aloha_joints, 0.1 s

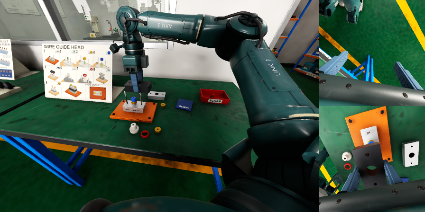R joints 121 30 -105 80 -63 96 -5, 500 -154 148, -1 0 -100, 80 -60 -1, 52. L joints 25 133 1 111 138 -100 16, 264 387 240, 0 0 -100, 0 100 0, 110. Torso joints 242. Base. Head -28 37. Camera 106 -41 344, 70 -37 -60, -47 -88 0
[0.430, 2.328, 0.018, 1.932, 2.413, -1.752, 0.275, 1.00, 2.111, 0.515, -1.829, 1.398, -1.104, 1.681, -0.085, 0.47, 0.242, 0.000, 0.000, 0.000, -0.488, 0.646]

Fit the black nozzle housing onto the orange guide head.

[0.431, 2.329, 0.019, 1.932, 2.415, -1.753, 0.276, 1.00, 2.075, 0.431, -1.826, 1.288, -1.118, 1.668, -0.109, 0.38, 0.242, 0.000, 0.000, 0.000, -0.488, 0.646]
